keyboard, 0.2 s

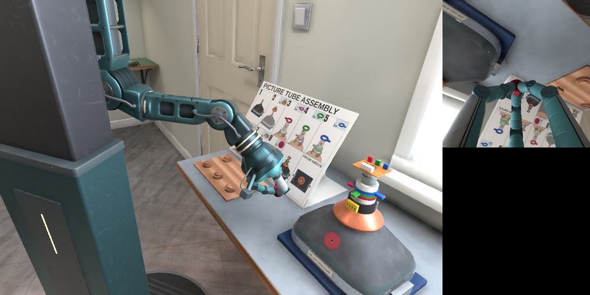R 141 402 560, 44 85 27, -50 -2 86, 7, tips 0 -11 151, 10 6 151, -11 6 151. Base. Camera 523, 0 45 89, 100 0 0

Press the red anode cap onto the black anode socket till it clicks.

> d6 r4 s32 i6 e4 l3 z22
